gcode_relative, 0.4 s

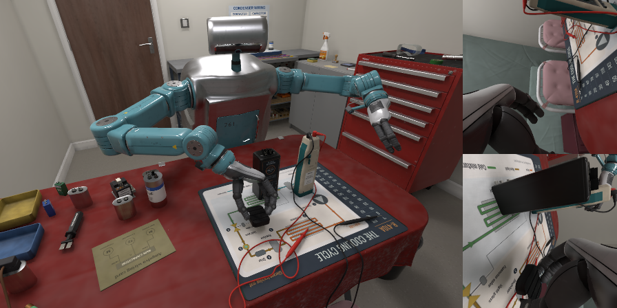R 656 -180 70, 58 -6 -81, 9 100 0, 40, tips 16 20 124, 21 76 125, 4 73 125. L 670 264 154, 61 20 -76, -54 81 -22, 60, tips 15 -9 125, 21 -85 125, 4 -84 125. Base. Camera 1031 -409 494, -79 35 -51, 42 91 -3

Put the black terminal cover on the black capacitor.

T1 G91 G1 X-7.3 Y5.7 Z36.0 A-0.2 B-0.2 C16.1 S24.7
T1 M100 (thumb) 0.8 7.4 -2.9
T1 M100 (index) -0.7 -4.2 -1.8
T1 M100 (middle) 0.9 -2.4 -0.7
T2 G91 G1 X0.0 Y0.0 Z0.0 A0.0 B0.0 C0.0 S60.4
